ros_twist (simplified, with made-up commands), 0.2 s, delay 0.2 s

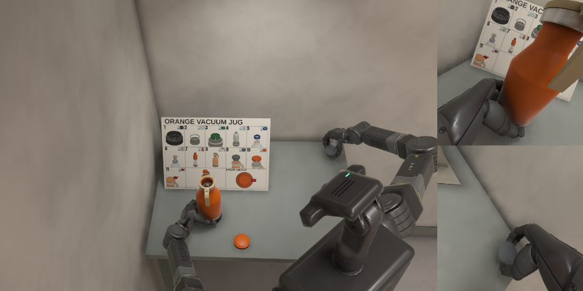R 450 -621 45, 0 0 -100, 97 -26 0, 47, tips 15 16 124, 24 78 125, 6 78 125, -10 40 59, -21 39 54. L 568 -40 25, -21 -78 -59, -97 26 1, 85, tips 15 2 125, 22 -99 125, 6 -97 125, -10 -43 56, -22 -42 51. Base. Camera -180 473 1418, 53 -41 -74, -65 -76 -4

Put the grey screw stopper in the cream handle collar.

right_twist: {linear: {x: 0.022, y: 0.108, z: 0.201}, angular: {x: -0.01, y: 0.00, z: 0.55}}
right_gripper: {position: 0.032}
right_thumb: {thumb_x: 0.000, thumb_y: 0.000, thumb_z: 0.000}
right_index: {index_x: 0.000, index_y: 0.000, index_z: 0.000}
right_middle: {middle_x: 0.000, middle_y: 0.000, middle_z: 0.000}
right_ring: {ring_x: 0.000, ring_y: 0.000, ring_z: 0.000}
right_little: {little_x: 0.000, little_y: 0.000, little_z: 0.000}
left_twist: {linear: {x: 0.000, y: 0.000, z: 0.000}, angular: {x: 0.00, y: 0.00, z: 0.00}}
left_gripper: {position: 0.070}
left_thumb: {thumb_x: 0.000, thumb_y: 0.000, thumb_z: 0.000}
left_index: {index_x: 0.006, index_y: -0.001, index_z: 0.002}
left_middle: {middle_x: 0.000, middle_y: 0.000, middle_z: 0.000}
left_ring: {ring_x: 0.000, ring_y: 0.000, ring_z: 0.000}
left_little: {little_x: 0.000, little_y: 0.000, little_z: 0.000}
cmd_vel: {linear: {x: 0.000, y: 0.000}, angular: {z: 0.00}}
